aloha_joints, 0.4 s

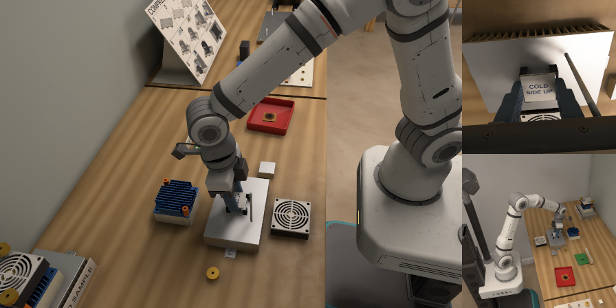R joints -28 22 106 4 61 22, 463 224 66, -17 -3 -98, 7 -100 2, 39. Torso joints 360. Camera 324 642 650, 22 -67 -71, -96 -26 -6
[-0.481, 0.383, 1.858, 0.063, 1.069, 0.378, 0.35, 0.360]

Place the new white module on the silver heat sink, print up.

[-0.482, 0.421, 1.803, 0.053, 1.189, 0.413, 0.28, 0.359]
